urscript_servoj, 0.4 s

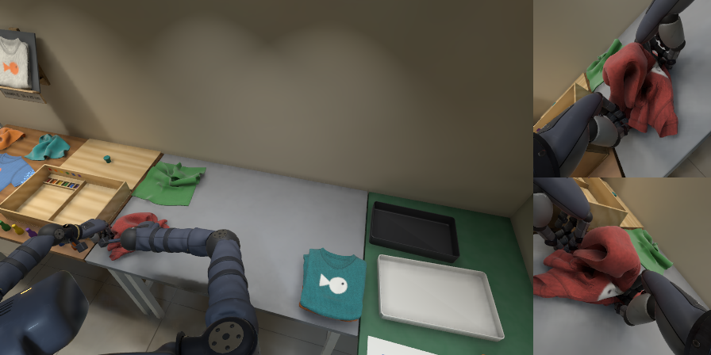R joints 68 8 -91 70 31 -70 82, 634 20 16, 4 0 -100, 99 -11 4, 0, tips 16 42 122, 21 56 126, 4 54 124, -13 51 122, -27 52 109. L joints 66 33 -80 59 93 -38 -29, 686 175 16, 5 -5 -100, -71 70 -7, 0, tips 16 -44 122, 21 -57 126, 4 -53 124, -13 -50 121, -28 -52 109. Torso joints 675. Base. Camera -97 -257 1020, 67 -17 -72, -27 -96 -2
servoj([1.1909, 0.1328, -1.5963, 1.2269, 0.5471, -1.2133, 1.4398]) # right
rq_move(255) # right
set_thumb([0.016, 0.042, 0.122]) # right
set_index([0.021, 0.056, 0.126]) # right
set_middle([0.004, 0.054, 0.124]) # right
set_ring([-0.013, 0.051, 0.122]) # right
set_little([-0.027, 0.052, 0.109]) # right
servoj([1.1483, 0.5678, -1.4028, 1.0299, 1.6272, -0.6665, -0.4989]) # left
rq_move(255) # left
set_thumb([0.016, -0.044, 0.122]) # left
set_index([0.021, -0.057, 0.126]) # left
set_middle([0.004, -0.053, 0.124]) # left
set_ring([-0.013, -0.050, 0.121]) # left
set_little([-0.028, -0.052, 0.109]) # left
set_torso([0.675])
set_base([0.000, 0.000, 0.0000])

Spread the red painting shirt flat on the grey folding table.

servoj([1.1997, 0.1860, -1.5893, 1.3280, 0.5478, -1.2606, 1.4560]) # right
set_thumb([0.017, 0.057, 0.116]) # right
set_index([0.020, 0.043, 0.121]) # right
set_middle([0.004, 0.050, 0.123]) # right
set_ring([-0.013, 0.049, 0.122]) # right
servoj([1.1668, 0.5954, -1.4080, 1.0833, 1.6040, -0.6801, -0.4518]) # left
rq_move(254) # left
set_thumb([0.017, -0.057, 0.116]) # left
set_index([0.020, -0.044, 0.121]) # left
set_middle([0.004, -0.049, 0.122]) # left
set_ring([-0.013, -0.049, 0.121]) # left
set_little([-0.028, -0.051, 0.109]) # left
set_base([0.000, 0.000, 0.0002])
